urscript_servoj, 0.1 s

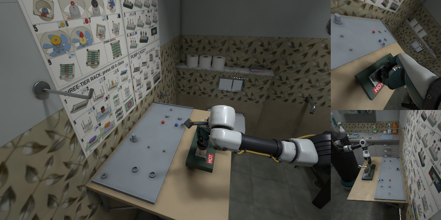R joints 18 21 83 -15 -91 74, 461 -479 129, 1 0 -100, 17 -99 0, 14, tips 9 31 124, 25 59 125, 6 62 125, -10 42 56, -22 41 51. Torso joints 412. Base. Camera 560 57 638, 9 -83 -55, -100 -8 -3
servoj([0.3111, 0.3750, 1.4562, -0.2635, -1.5964, 1.2891])
rq_move(217)
set_thumb([0.009, 0.031, 0.124])
set_index([0.025, 0.059, 0.125])
set_middle([0.006, 0.062, 0.125])
set_ring([-0.010, 0.042, 0.056])
set_little([-0.022, 0.041, 0.051])
set_torso([0.412])
set_base([0.000, 0.000, 0.0000])

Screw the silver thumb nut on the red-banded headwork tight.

servoj([0.3194, 0.3693, 1.4478, -0.2779, -1.6108, 1.2956])
rq_move(254)
set_thumb([0.021, 0.056, 0.115])
set_index([0.022, 0.046, 0.121])
set_middle([0.006, 0.050, 0.119])
set_ring([-0.011, 0.042, 0.056])
set_little([-0.021, 0.041, 0.051])
set_base([0.000, 0.000, -0.0001])
